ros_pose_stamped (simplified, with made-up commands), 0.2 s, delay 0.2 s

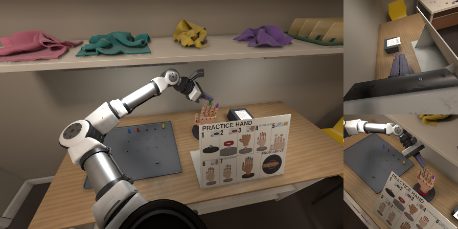R 708 -272 290, -4 -86 -50, -100 4 1, 1. Base. Camera 252 -13 629, 73 -12 -67, -16 -99 0
pose: {position: {x: 0.7079, y: -0.2722, z: 0.2897}, orientation: {x: 0.602, y: -0.624, z: 0.342, w: 0.362}}
gripper: {position: 0.0007}
base: {forward: 0.0000, left: 0.0000, turn_left: 0.000}

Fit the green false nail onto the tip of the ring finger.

pose: {position: {x: 0.6954, y: -0.3021, z: 0.2644}, orientation: {x: 0.602, y: -0.623, z: 0.344, w: 0.362}}
gripper: {position: 0.0000}
base: {forward: -0.0001, left: 0.0001, turn_left: 0.000}
